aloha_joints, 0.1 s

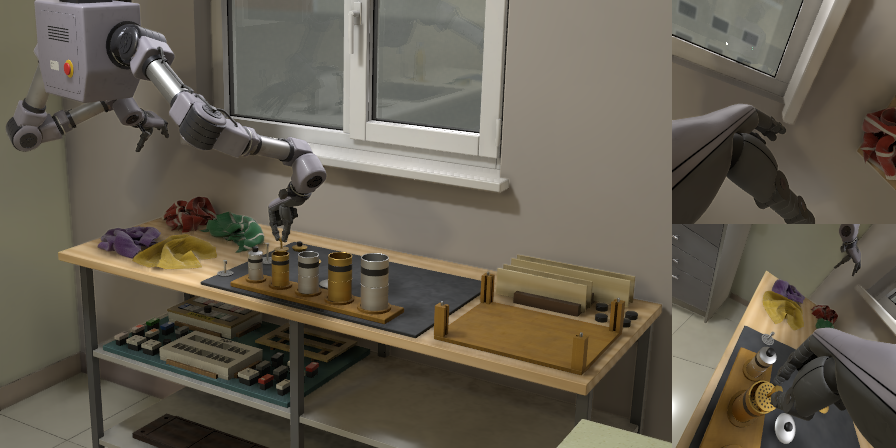R joints -19 63 93 100 -74 -99, 283 -488 169, 0 0 -100, 0 100 0, 1, tips 15 34 125, 21 54 126, 5 45 63, -12 43 56, -28 40 51. L joints -22 24 139 155 72 -163, 380 337 285, 21 55 -81, -94 -10 -31, 96, tips 15 12 123, 26 -105 124, 5 -106 125, -16 -106 122, -40 -102 103. Torso joints 646. Base. Camera -1298 -2534 970, 63 72 -28, 76 -65 1
[-0.382, 0.416, 2.422, 2.708, 1.259, -2.849, 1.00, 0.015, 0.012, 0.123, 0.026, -0.105, 0.124, 0.005, -0.106, 0.125, -0.016, -0.106, 0.122, -0.040, -0.102, 0.103, -0.330, 1.092, 1.617, 1.751, -1.300, -1.725, 0.01, 0.015, 0.034, 0.125, 0.021, 0.054, 0.126, 0.005, 0.045, 0.063, -0.012, 0.043, 0.056, -0.028, 0.040, 0.051, 0.646, 0.000, 0.000, 0.000]

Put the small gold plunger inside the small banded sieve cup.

[-0.382, 0.416, 2.422, 2.708, 1.259, -2.850, 1.00, 0.015, 0.012, 0.123, 0.026, -0.105, 0.124, 0.005, -0.106, 0.125, -0.016, -0.106, 0.122, -0.040, -0.102, 0.103, -0.332, 1.093, 1.623, 1.745, -1.298, -1.714, 0.00, 0.017, 0.046, 0.120, 0.020, 0.042, 0.121, 0.005, 0.045, 0.063, -0.012, 0.042, 0.056, -0.027, 0.039, 0.051, 0.646, 0.000, 0.000, 0.000]
